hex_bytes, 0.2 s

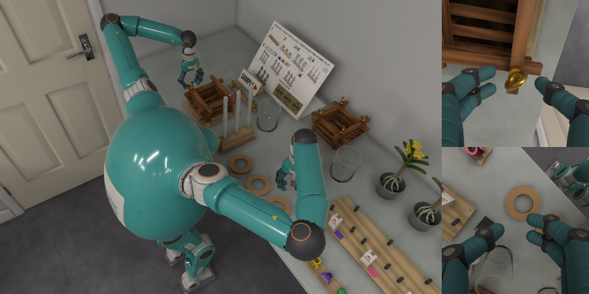R 245 972 619, 0 100 -1, -97 0 23, 25, tips 0 -22 146, 12 21 147, -12 20 146. L -129 1040 1222, 0 100 1, -79 0 -61, 46, tips 0 32 145, 12 -31 147, -12 -31 146. Base. Camera 1178, 1 78 63, 100 -1 0

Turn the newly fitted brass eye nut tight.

800800800800800800CCD8008008008008008008008008008028168018057FF2AAA17800800800800800800800800800800800800
